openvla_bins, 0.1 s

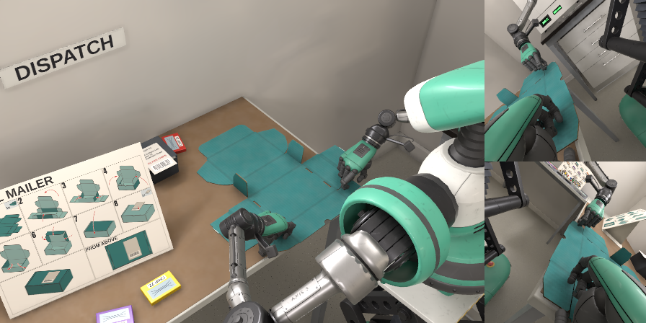R 327 73 1573, -12 78 61, -75 34 -57, 26, tips 17 18 106, 16 75 108, 6 43 74, -10 40 66, -22 39 60. L 94 224 1410, 10 65 75, -76 54 -37, 26, tips 16 -18 107, 16 -75 108, 6 -44 74, -10 -41 66, -21 -39 60. Base. Camera 1137, 1 -72 -69

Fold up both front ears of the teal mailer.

125 129 127 128 128 128 69 128 128 128 128 128 128 128 128 128 128 128 128 128 128 128 130 128 130 128 128 128 71 128 128 128 128 128 128 128 128 128 128 128 128 128 128 128 128 128 128
